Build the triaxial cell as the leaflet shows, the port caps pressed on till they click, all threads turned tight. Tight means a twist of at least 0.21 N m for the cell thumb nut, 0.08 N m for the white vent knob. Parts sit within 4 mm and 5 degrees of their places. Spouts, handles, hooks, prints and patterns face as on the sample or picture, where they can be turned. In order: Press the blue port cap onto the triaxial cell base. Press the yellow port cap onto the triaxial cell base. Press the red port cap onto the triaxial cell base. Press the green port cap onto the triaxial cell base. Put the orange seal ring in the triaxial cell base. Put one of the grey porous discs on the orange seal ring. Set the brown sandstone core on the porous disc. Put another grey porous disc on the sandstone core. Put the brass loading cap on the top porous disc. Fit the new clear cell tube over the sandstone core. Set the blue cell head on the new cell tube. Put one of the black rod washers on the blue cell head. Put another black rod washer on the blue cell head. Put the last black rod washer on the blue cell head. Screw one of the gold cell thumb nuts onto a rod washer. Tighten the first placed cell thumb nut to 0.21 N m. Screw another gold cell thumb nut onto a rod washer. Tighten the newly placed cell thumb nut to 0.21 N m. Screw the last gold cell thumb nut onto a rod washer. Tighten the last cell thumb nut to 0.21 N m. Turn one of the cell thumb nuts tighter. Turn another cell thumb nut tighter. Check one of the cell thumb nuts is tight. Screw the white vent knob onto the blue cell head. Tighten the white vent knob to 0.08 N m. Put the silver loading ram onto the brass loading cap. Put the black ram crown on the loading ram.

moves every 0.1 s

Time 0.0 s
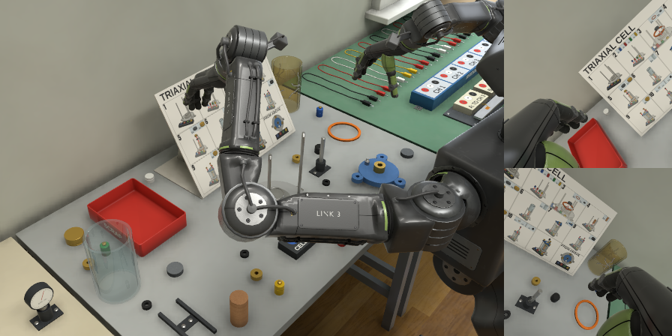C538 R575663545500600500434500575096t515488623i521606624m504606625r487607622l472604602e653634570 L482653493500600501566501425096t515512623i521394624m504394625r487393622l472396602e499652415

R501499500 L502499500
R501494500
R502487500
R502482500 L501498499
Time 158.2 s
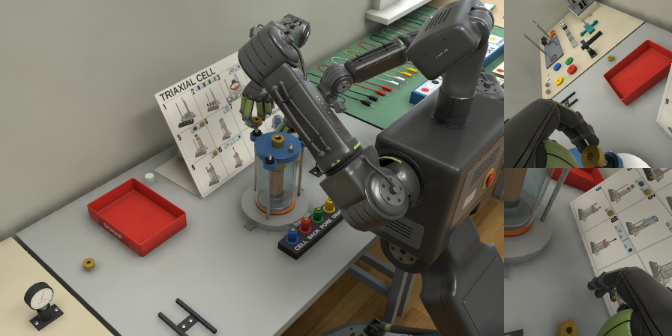C538 R530724566499600498401499485096t516489623i523606624m506604625r490540566l479539559e625656593 L502677527500600499566501575021t515472624i524436625m506436625r490457556l478458551e508612475

Rt499503501i501497501m500498500
Rt500516501i500484501m500488500 L500499497501500500500
R500500499t500511501i500484501 L500499496502500500500
Rt500512500i500488500m500488500 L500502496502500500500
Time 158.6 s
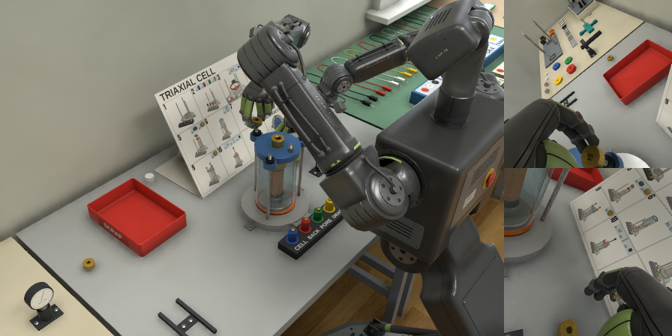C538 R530724566499600498401499485079t515500625i523592625m506596625r490540566l479539559e625656593 L502678526500600500566500575021t515472624i524436625m506436625r490457556l478458551e507612474

R500500498t500510500i500488500m500488500 L500507498
Rt500513500i500487500m500488500 L500510499
R500500499t500512500i500488500m500488500 L501510499
R500501499501500501500t500510500i500495500m500488500 L501509499
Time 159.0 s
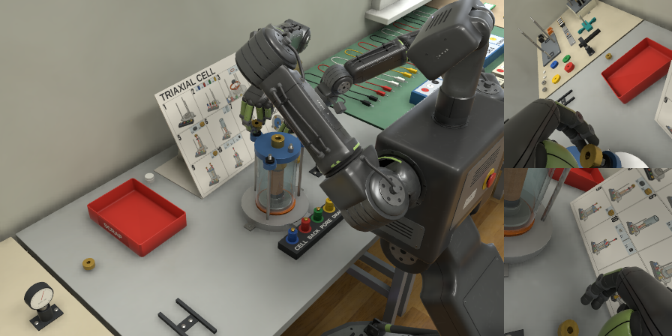C538 R530725565499600498401499485052t515513625i523578625m506582625r490540566l479539559e625656593 L502681526500600502566499575021t515472624i524436625m506436625r490457556l478458551e506613474

R500502498t500508500i500495500m500495500
R500501498t500502500m500495500 L500501497
R500501498t500503500
R499501498t500503500i500498500m500496500
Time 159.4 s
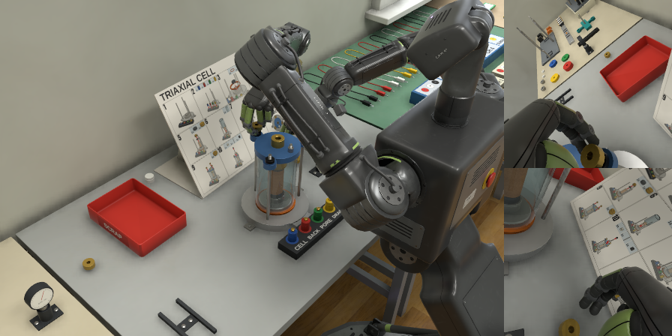C538 R530726566498600499401498485040t515519625i523573625m506574625r490540566l479539559e625657593 L502682526500600501566499575021t515472624i524436625m506437625r490457556l478458551e506613474

R499501498501499501500t500501500i501500500m500499500
R500501498
Ri500501500
R500500498
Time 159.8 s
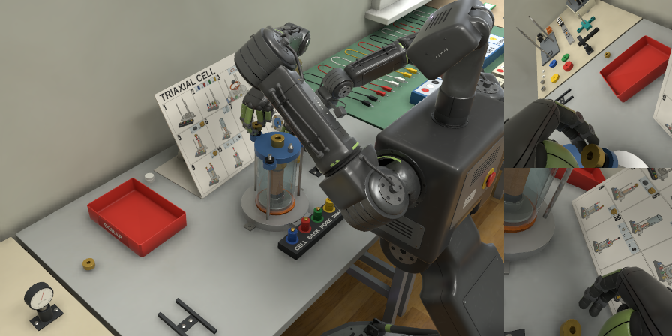C538 R530727565497600499401497484038t515520625i524573625m506573625r490540566l479539559e625658593 L502682526500600501566499575021t515472624i524436625m506437625r490457556l478458551e506613474

R500500498
hold
R500500498
R500507499
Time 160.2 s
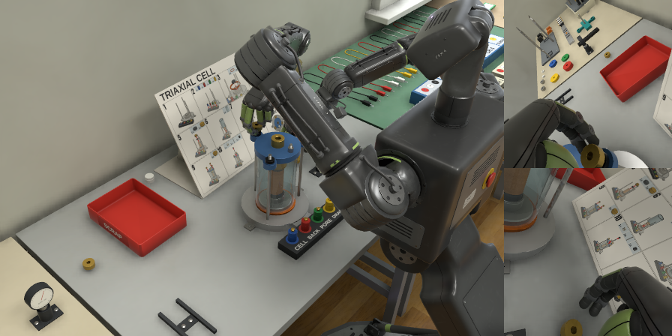C538 R530728565497600499401497484038t515520625i524574625m506573625r490540566l479539559e625658593 L502682526500600501566499575021t515472624i524436625m506437625r490457556l478458551e506613474

R500516499
R500518498e495507500
R500513498
R500506499
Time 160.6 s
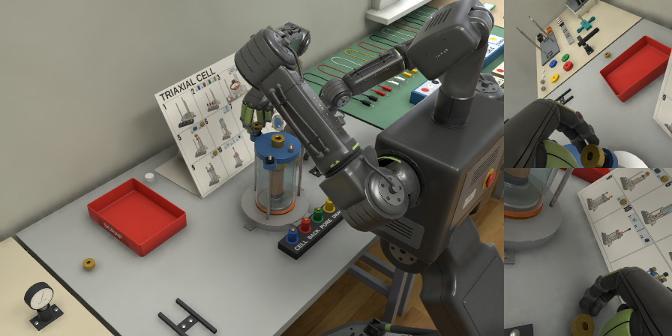C538 R530735565497600499401497484038t515520625i524574625m506573625r490540566l479539559e623661593 L502682526500600501566499575021t515473624i524436625m506437625r490457556l478458551e506613474

Lt499489498
Rt500501500
hold
Lt499487497
L500500498500504500500t500480494i499508497m500508497
L499500498500510500500t501474491i498511496m500510495
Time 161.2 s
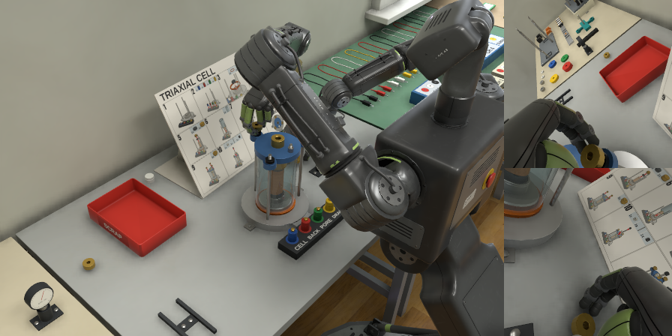C538 R530735565497600499401497484038t515520625i524574625m506573625r490540566l479539559e623661593 L502682526500600501567499574021t515472624i524436625m506437625r490457556l478458551e506613474

L499500497500519499500
L499500497500527499500t502474491i498512496m500511495e495493486
R500499498 L499500498500538499500m500511496
L499499498499548500500
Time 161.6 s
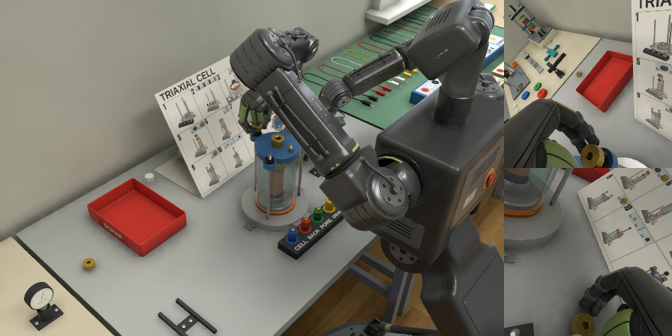C538 R530735565497600499401497484037t515520625i524574625m506573625r490540566l479539559e623661593 L502682526501600501591499541020t515472624i524437625m506438624r490457556l478458551e503611468

L498500498499552500500e480499465
L498500498499553499500
L499500498500554499500e475510456
L499500499500554499500
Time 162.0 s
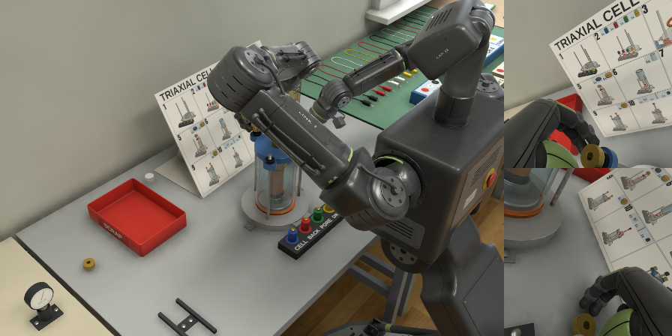C538 R530735565497600499401497484037t515520625i524574625m506573625r490540566l479539559e623661593 L502682526501600499593498464020t515472624i524437625m507438625r490457556l478458551e494612451

L499500499500553499500
L499500499500552499500e478526460
L499500499500549500500
L500500499500545500500
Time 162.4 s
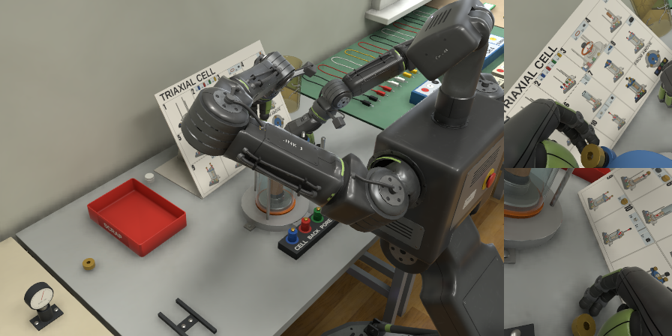C538 R530735565497600499401497484037t515520625i524574625m506573625r490540566l479539559e623661593 L501682526500600498541498409020t515472624i524437625m507438625r490457556l478458551e485623434

L500500499499542499500
L500499499499542499500e485537495
L500499499500543499500e483549504
L499499499500546498500e486553515
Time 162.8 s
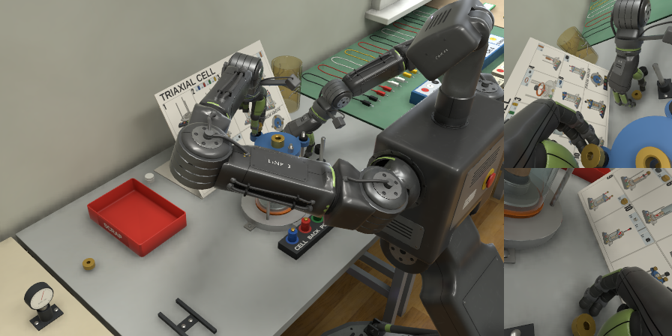C538 R530735565497600499401497484037t515521625i524574625m506573625r490540566l479539559e623661593 L501682527498600498479498402020t515472624i524436625m507438625r490457556l478458551e478638432

L499499499499550498500
L500499499499552499500
L501500499500553499500
L501500498500554499500
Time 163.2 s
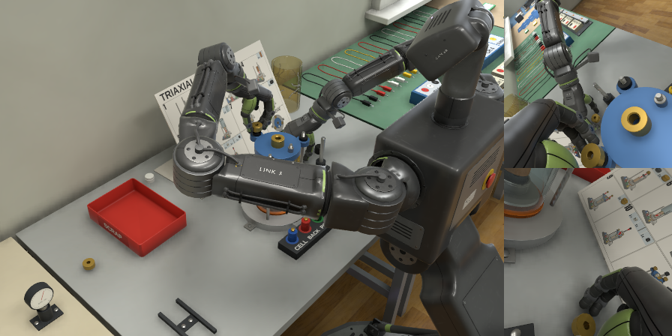C538 R530735565497600499401497484037t515521625i524574625m506573625r490540566l479539559e623661593 L501682527498600499417498444020t515471624i524436625m507437625r490457556l478458551e477651445

L501500498499555500500e512501547
L501500498499554500500
L501500498499554500500e519493545
L501500497499551500500e521480540
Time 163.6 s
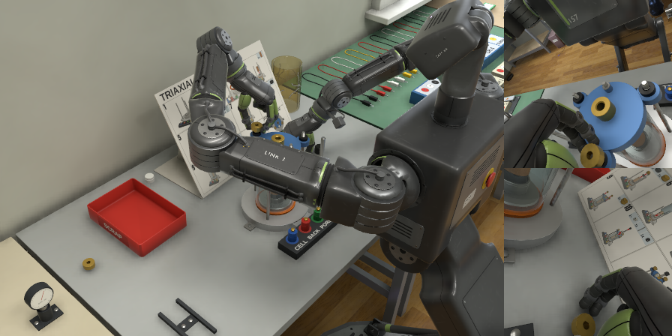C538 R530735565497600499401497484037t515521625i524574625m506573625r490540566l479539559e623661593 L502683527498600501402498522020t515471624i524436625m507437625r490457556l478458551e483651465

L501500497499546501500e522468529
L501500497499543500500e526458524
L501500497499545500500
L500500497500548500500
